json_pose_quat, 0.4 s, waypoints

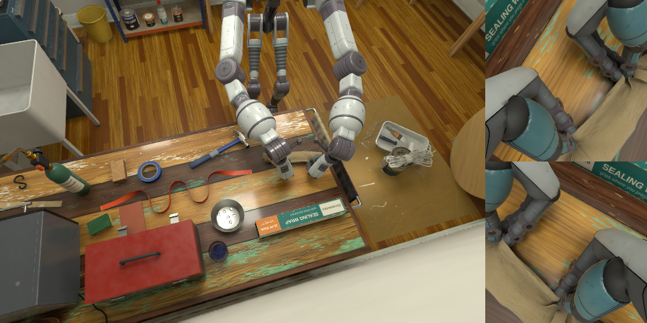R 896 -39 31, -60 4 -80, 77 28 -57, 0, tips 19 51 153, 31 64 155, 4 63 154. L 900 100 35, -60 4 -80, -73 39 57, 0, tips 21 -48 153, 31 -64 155, 5 -60 153. Base. Camera 1440 -278 1192, -44 3 -90, 7 100 0
{"right": {"position": [0.896, -0.039, 0.031], "rotation": [0.265, -0.575, -0.754, 0.174], "gripper": 0.000, "thumb": [0.019, 0.051, 0.153], "index": [0.031, 0.064, 0.155], "middle": [0.004, 0.063, 0.154]}, "left": {"position": [0.900, 0.100, 0.035], "rotation": [0.253, 0.518, -0.794, -0.192], "gripper": 0.000, "thumb": [0.021, -0.048, 0.153], "index": [0.031, -0.064, 0.155], "middle": [0.005, -0.060, 0.153]}, "base": [0.000, 0.000, 0.000]}

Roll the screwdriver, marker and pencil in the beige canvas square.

{"right": {"position": [0.899, -0.040, 0.034], "rotation": [0.218, -0.585, -0.768, 0.144], "gripper": 0.027, "thumb": [0.022, 0.034, 0.153], "index": [0.029, 0.082, 0.155], "middle": [0.006, 0.081, 0.155]}, "left": {"position": [0.903, 0.100, 0.036], "rotation": [0.211, 0.526, -0.808, -0.159], "gripper": 0.026, "thumb": [0.022, -0.035, 0.153], "index": [0.030, -0.081, 0.155], "middle": [0.006, -0.080, 0.154]}, "base": [0.000, -0.001, -0.001]}
